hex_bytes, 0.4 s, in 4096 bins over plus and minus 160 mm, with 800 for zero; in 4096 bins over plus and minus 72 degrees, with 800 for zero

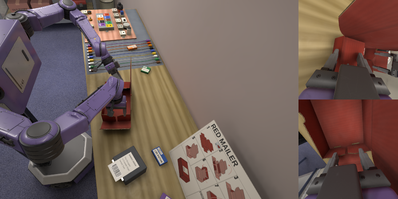R -99 750 479, 1 100 0, 100 -1 7, 65. L -107 739 699, 53 73 -43, 6 -54 -84, 60. Base. Camera 832, 7 79 61, 100 -9 0

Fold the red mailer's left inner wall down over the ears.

8008008008008008004B57AF7EF88D99D8018F4630800800800
